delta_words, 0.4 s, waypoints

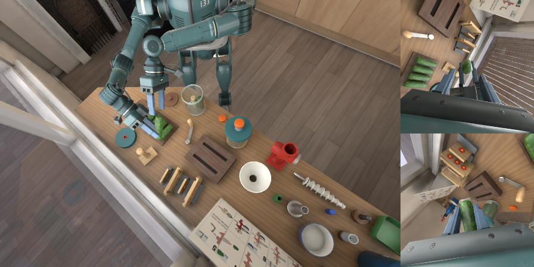R -264 644 251, 59 66 -47, -9 63 77, 29. L -239 572 317, -15 73 -67, -23 -68 -69, 55. Base. Camera 885, -13 93 34, 99 14 0

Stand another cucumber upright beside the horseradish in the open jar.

R right 0 close 4 L left 3 down 14 near 11 cw 1 close 2 B500500500
